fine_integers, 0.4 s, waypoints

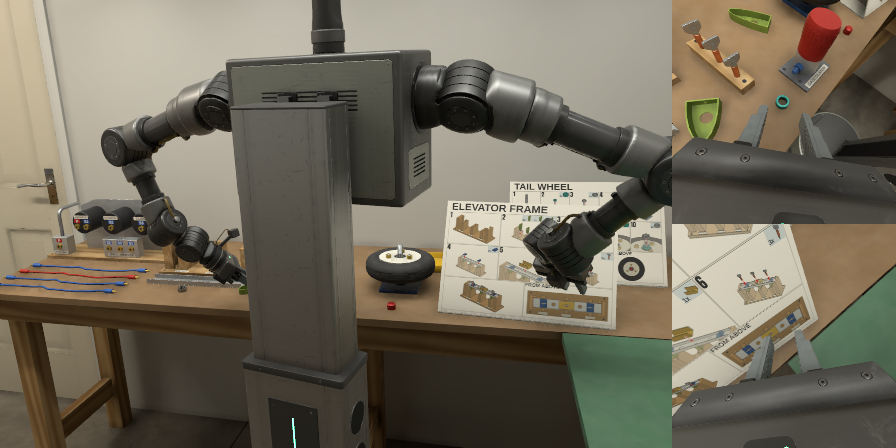R 380 -439 916, 66 -24 -71, -34 -94 0, 30. L 260 360 864, 50 -56 -66, -75 -66 0, 45. Base. Camera -989 -513 1444, 86 43 -27, 43 -90 -5
37978,-43907,91610,27451,-4854,11331,3044,26015,36040,86415,23570,-10660,10781,4468,0,0,0

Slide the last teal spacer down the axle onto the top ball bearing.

37967,-43921,91601,27451,-4855,11334,3044,29609,32183,81872,23575,-10647,10756,4468,0,0,1
